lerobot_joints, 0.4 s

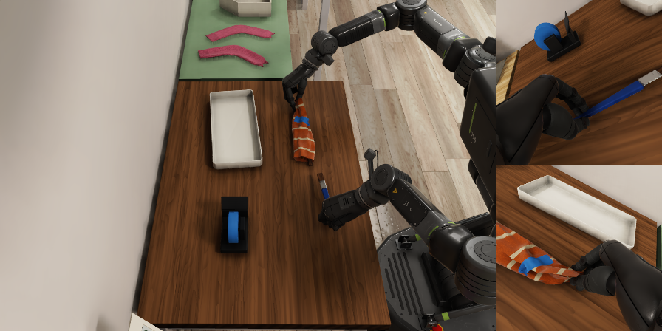R joints 107 75 -109 94 106 -39 9, 543 -365 21, -5 34 -94, 99 14 0, 0, tips 18 46 125, 28 54 127, 5 40 121, -10 43 56, -22 42 51. L joints 112 44 -110 122 53 -66 96, 499 120 35, 1 -14 -99, -100 -6 0, 4, tips 15 -35 124, 24 -54 125, 8 -53 125, -10 -42 56, -22 -41 51. Torso joints 182. Base. Camera 746 868 1078, -2 -68 -74, -100 4 -1
{"right_j1.pos": 106.9, "right_j2.pos": 74.6, "right_j3.pos": -108.6, "right_j4.pos": 93.6, "right_j5.pos": 105.7, "right_j6.pos": -38.8, "right_j7.pos": 9.3, "right_grip.pos": 0, "right_thumb_x.pos": 17.9, "right_thumb_y.pos": 46.0, "right_thumb_z.pos": 125.0, "right_index_x.pos": 28.2, "right_index_y.pos": 53.6, "right_index_z.pos": 126.6, "right_middle_x.pos": 5.1, "right_middle_y.pos": 39.5, "right_middle_z.pos": 120.8, "right_ring_x.pos": -10.1, "right_ring_y.pos": 42.7, "right_ring_z.pos": 55.6, "right_little_x.pos": -21.9, "right_little_y.pos": 42.0, "right_little_z.pos": 50.8, "left_j1.pos": 112.2, "left_j2.pos": 43.9, "left_j3.pos": -110.3, "left_j4.pos": 122.0, "left_j5.pos": 53.0, "left_j6.pos": -65.9, "left_j7.pos": 96.0, "left_grip.pos": 4, "left_thumb_x.pos": 15.2, "left_thumb_y.pos": -35.2, "left_thumb_z.pos": 124.4, "left_index_x.pos": 23.9, "left_index_y.pos": -54.4, "left_index_z.pos": 125.2, "left_middle_x.pos": 8.3, "left_middle_y.pos": -53.4, "left_middle_z.pos": 124.6, "left_ring_x.pos": -10.3, "left_ring_y.pos": -42.1, "left_ring_z.pos": 56.0, "left_little_x.pos": -21.9, "left_little_y.pos": -41.2, "left_little_z.pos": 51.2, "t1.pos": 182.0, "forward.pos": 0.0, "left.pos": 0.0, "turn_left.pos": 0.0}

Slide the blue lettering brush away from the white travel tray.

{"right_j1.pos": 106.9, "right_j2.pos": 74.5, "right_j3.pos": -108.6, "right_j4.pos": 93.7, "right_j5.pos": 105.5, "right_j6.pos": -38.8, "right_j7.pos": 9.5, "right_grip.pos": 0, "right_thumb_x.pos": 16.6, "right_thumb_y.pos": 60.1, "right_thumb_z.pos": 119.9, "right_index_x.pos": 22.0, "right_index_y.pos": 40.9, "right_index_z.pos": 121.8, "right_middle_x.pos": 6.0, "right_middle_y.pos": 42.0, "right_middle_z.pos": 122.0, "right_ring_x.pos": -10.6, "right_ring_y.pos": 42.3, "right_ring_z.pos": 55.8, "right_little_x.pos": -21.3, "right_little_y.pos": 41.3, "right_little_z.pos": 51.1, "left_j1.pos": 112.4, "left_j2.pos": 46.0, "left_j3.pos": -110.6, "left_j4.pos": 120.3, "left_j5.pos": 54.6, "left_j6.pos": -61.5, "left_j7.pos": 89.0, "left_grip.pos": 0, "left_thumb_x.pos": 17.9, "left_thumb_y.pos": -61.3, "left_thumb_z.pos": 113.2, "left_index_x.pos": 21.0, "left_index_y.pos": -43.3, "left_index_z.pos": 120.6, "left_middle_x.pos": 5.6, "left_middle_y.pos": -41.8, "left_middle_z.pos": 118.7, "left_ring_x.pos": -10.6, "left_ring_y.pos": -42.3, "left_ring_z.pos": 55.8, "left_little_x.pos": -21.3, "left_little_y.pos": -40.8, "left_little_z.pos": 51.6, "t1.pos": 182.0, "forward.pos": 0.0, "left.pos": -0.1, "turn_left.pos": 0.0}
